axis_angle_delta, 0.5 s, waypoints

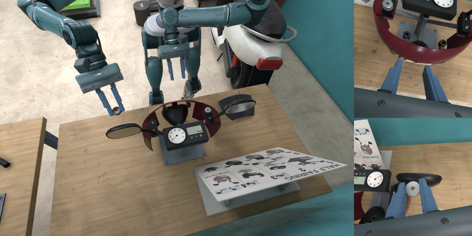R 589 -316 355, 69 14 -71, 20 -98 0, 22. L 428 -82 258, 64 -3 -77, -5 -100 0, 36. Base. Camera 888 -218 786, -46 14 -88, 27 96 1

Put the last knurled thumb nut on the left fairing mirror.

right position: 0.0 -0.1 0.0; rotation: -0.83 0.42 -0.36 0.4; gripper: 0.0
left position: 0.0 -0.1 0.0; rotation: -0.65 0.65 -0.39 0.3
base: -4.0 6.1 -1.3
